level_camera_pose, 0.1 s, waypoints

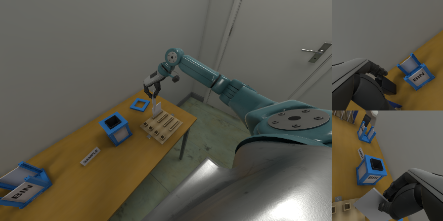R -68 404 478, 0 100 0, -100 0 -1, 0, tips 15 39 124, 21 52 125, 4 52 125. L -530 382 -19, 0 100 0, 84 0 -54, 96, tips 15 12 123, 21 -106 124, 4 -106 125. Base. Head -39 47. Camera 655, 0 73 68, 100 0 0
R483601370500600500400500499000t500500500i500500500m500500500 L367595245500600500584500446096t500500500i500500500m500500500 B500500500 E500500

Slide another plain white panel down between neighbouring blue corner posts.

R483601370500600500400500499001t506540474i498474484m501482489 B505504532 E501500
